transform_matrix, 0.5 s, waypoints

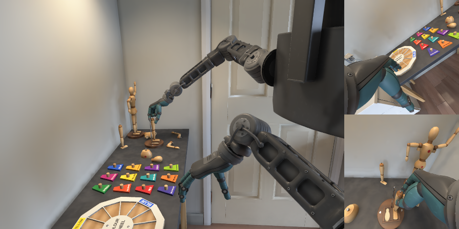R 386 -703 135, 29 26 -92, 68 -74 1, 8, tips 15 31 125, 16 63 125, 7 45 62, -10 43 56. L 389 0 136, 0 -2 -100, -90 43 -1, 96, tips 15 12 123, 21 -106 124, 4 -106 125, -13 -107 122. Camera 607 481 524, -26 -92 -28, -96 28 -5
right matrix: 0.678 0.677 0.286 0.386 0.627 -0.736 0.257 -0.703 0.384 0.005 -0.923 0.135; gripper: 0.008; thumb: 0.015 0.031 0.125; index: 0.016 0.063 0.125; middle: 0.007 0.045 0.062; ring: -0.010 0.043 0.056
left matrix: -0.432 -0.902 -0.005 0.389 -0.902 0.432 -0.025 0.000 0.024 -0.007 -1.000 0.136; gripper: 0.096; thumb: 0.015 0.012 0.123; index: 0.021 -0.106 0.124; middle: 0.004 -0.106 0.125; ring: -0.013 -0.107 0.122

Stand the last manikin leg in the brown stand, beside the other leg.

right gripper: 0.019; thumb: 0.015 0.024 0.125; index: 0.015 0.070 0.125; middle: 0.007 0.044 0.068; ring: -0.010 0.042 0.062
